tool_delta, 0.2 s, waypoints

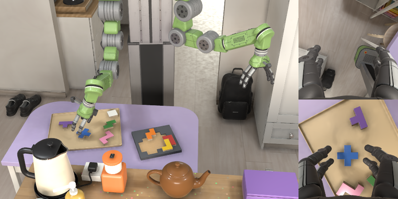R -362 1153 1460, -37 92 13, 33 0 94, 78, tips 18 -47 147, 18 47 146, -18 46 147, -18 -47 147. L 502 1015 1591, -1 100 -8, -97 -2 -23, 126, tips 18 74 147, 18 -74 147, -18 -74 147, -18 74 147. Base. Camera 1219, -2 57 82, 100 3 0

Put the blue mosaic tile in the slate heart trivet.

R504499513499500501501t500501500i500501500r500500500 L500500500 B500500500
